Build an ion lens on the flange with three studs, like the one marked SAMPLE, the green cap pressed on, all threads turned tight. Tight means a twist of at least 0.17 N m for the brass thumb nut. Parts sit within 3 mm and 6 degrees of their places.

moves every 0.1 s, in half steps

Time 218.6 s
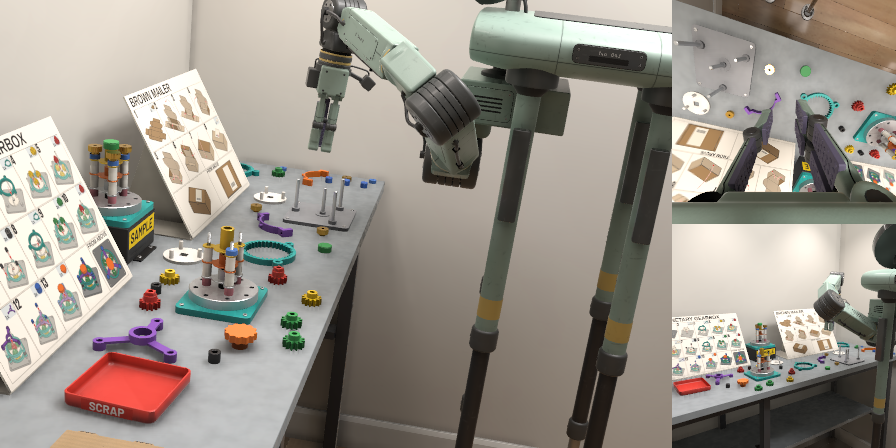C518 R504599680491600498506499400029e550564602

R535510607502540501500e399500536
R534512605502540501500e408488546
R534514605502540501500e420474555
R534512605502538501500e409484566
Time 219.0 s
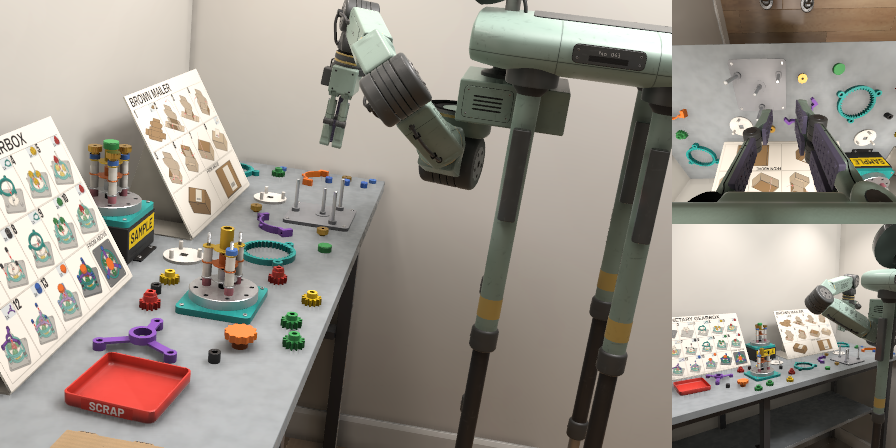C518 R511601699489599501481499402029e531560611

R534514605502540501500e391500580
R533516605502540501500e382512595
R534516603504538501500e389518606
R534516605504538501500e401516615
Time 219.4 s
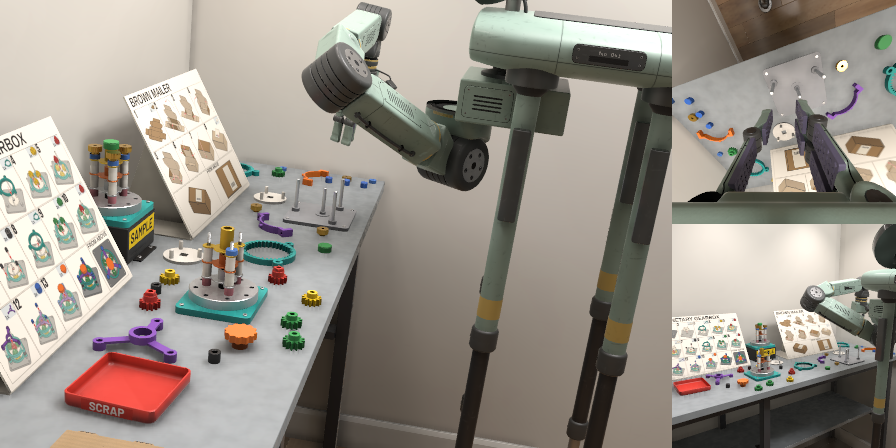C518 R519605724489599506450499413029e507561631

R534518603502538501500e415518622
R534520603502538501500e428522623
R534524605504540501500
R532524603504540501500e458520621
